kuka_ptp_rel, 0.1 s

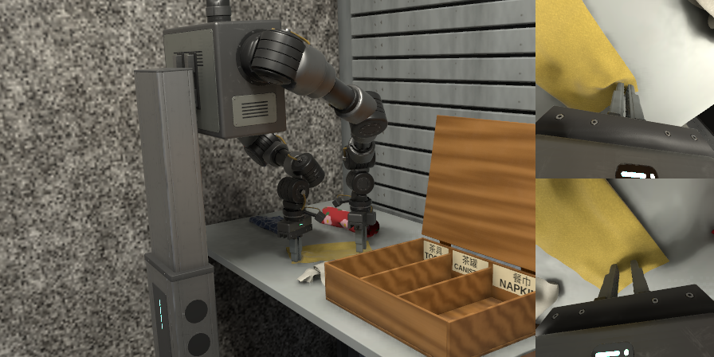R joints 65 -13 -128 49 -51 1 36, 484 7 14, 0 1 -100, 83 56 0, 22. L joints 39 8 -93 93 -81 -51 102, 273 50 14, 0 1 -100, -94 -35 -1, 6. Torso joints 929. Base. Camera -636 -1492 639, 46 86 -21, 87 -48 -6

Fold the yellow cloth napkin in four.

R: PTP_REL {A1 0.17, A2 -0.57, A3 -1.01, A4 -0.19, A5 0.51, A6 0.89, A7 -2.75}
L: PTP_REL {A1 -0.57, A2 -1.39, A3 0.43, A4 -1.10, A5 -0.77, A6 -0.51, A7 3.32}
L: GRIP(7.7)
